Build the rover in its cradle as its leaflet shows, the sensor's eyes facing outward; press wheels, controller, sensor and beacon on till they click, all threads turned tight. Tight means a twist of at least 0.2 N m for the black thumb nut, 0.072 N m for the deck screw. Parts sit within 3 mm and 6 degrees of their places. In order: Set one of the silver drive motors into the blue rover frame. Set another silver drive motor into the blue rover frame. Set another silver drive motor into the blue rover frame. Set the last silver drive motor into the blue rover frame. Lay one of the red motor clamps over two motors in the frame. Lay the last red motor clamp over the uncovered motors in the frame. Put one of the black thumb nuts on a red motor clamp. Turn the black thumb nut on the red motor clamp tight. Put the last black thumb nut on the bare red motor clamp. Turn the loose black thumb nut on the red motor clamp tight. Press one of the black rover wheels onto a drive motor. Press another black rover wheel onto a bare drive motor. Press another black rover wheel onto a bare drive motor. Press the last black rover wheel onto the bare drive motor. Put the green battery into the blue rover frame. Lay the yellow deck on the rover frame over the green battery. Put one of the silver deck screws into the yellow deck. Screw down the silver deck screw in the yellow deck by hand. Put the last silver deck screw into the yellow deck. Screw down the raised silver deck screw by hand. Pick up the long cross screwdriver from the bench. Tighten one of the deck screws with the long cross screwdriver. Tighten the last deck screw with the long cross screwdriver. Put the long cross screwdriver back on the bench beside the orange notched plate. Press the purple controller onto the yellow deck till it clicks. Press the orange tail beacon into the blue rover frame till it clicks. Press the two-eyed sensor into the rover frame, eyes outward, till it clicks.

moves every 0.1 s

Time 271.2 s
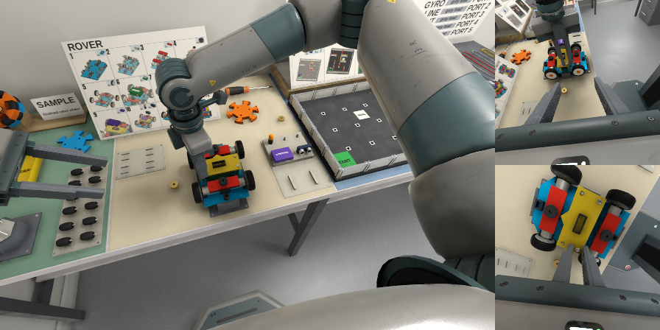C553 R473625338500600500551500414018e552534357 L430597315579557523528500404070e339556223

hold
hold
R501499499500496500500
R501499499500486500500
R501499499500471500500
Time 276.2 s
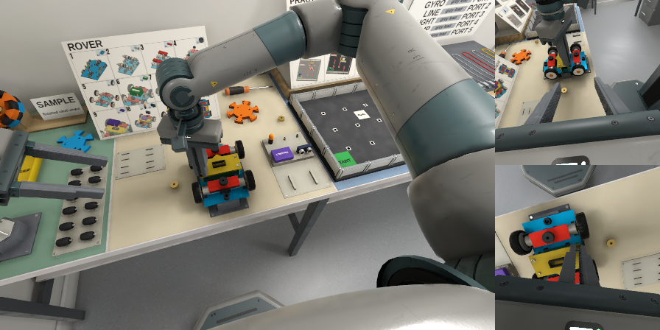C553 R473625338500600499403500523008e553538358 L430597315579557523528500404070e339555223

R501499500500574500500
R501499500500574500500e500498500
R501499500500575500500
R502499500500575500500
R502499500500574500500e497496499
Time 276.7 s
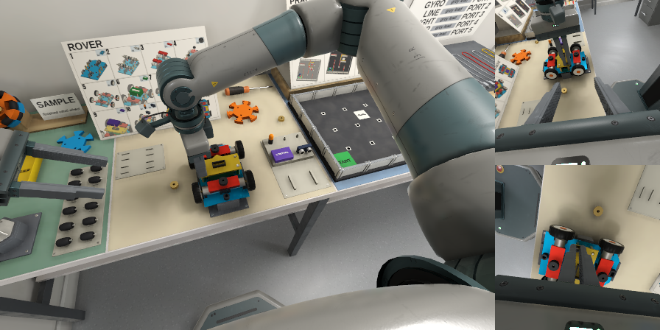C553 R473625338499600500471500596008e554538358 L430597315579557523528500404070e339556223

R502499500500574500500
R502499500500574500500
R502499500500574500500
R502499500500574499500
R502499499500574499500e497498500
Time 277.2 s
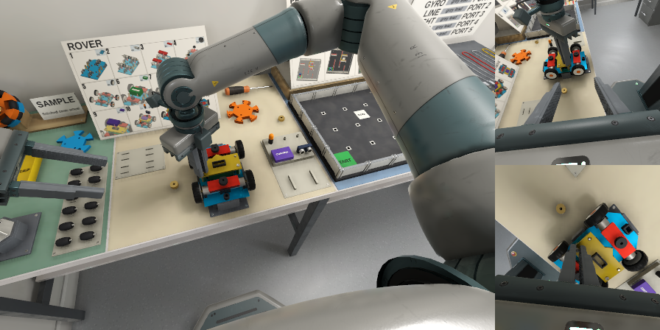C553 R473625338499600500568501574008e554536358 L430597315579557523528500404070e339555223

R502499499500574499500
R501499499500574500500
R501499499500574500500e496496499
R501499499500574500500
R501499499500574500500
